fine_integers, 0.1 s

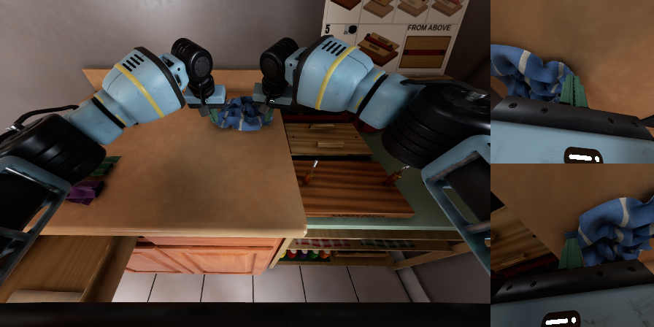R 711 -79 935, 34 0 -94, 14 99 5, 0. L 704 108 936, 33 -7 -94, 8 100 -5, 1. Base. Head 0 49. Camera 209 0 1259, 66 0 -75, 0 -100 0
71109,-7860,93522,2101,27920,412,0,70407,10792,93636,1053,28041,-835,141,0,0,0,7,8484

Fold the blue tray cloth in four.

70490,-7985,94415,1624,27786,634,51,69886,11117,94527,871,27849,-1166,0,6,-1,0,27,8480
